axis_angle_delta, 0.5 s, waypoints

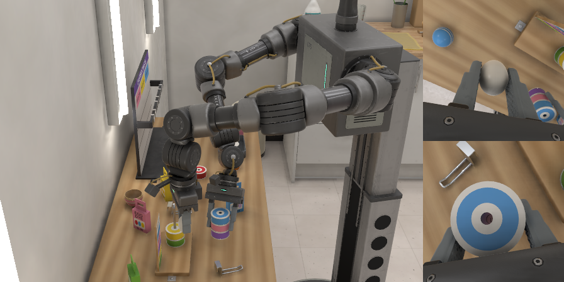R 473 171 82, 27 49 -83, 88 -48 0, 58. L 607 348 237, 0 0 -100, 8 -100 0, 30. Camera 769 1470 1089, -18 -86 -47, -98 21 -1

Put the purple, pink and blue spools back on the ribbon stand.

right position: 11.0 -2.7 14.2; rotation: 0.00 0.01 -1.00 11.7; gripper: 4.8
left position: 0.0 0.0 0.0; gripper: 1.8
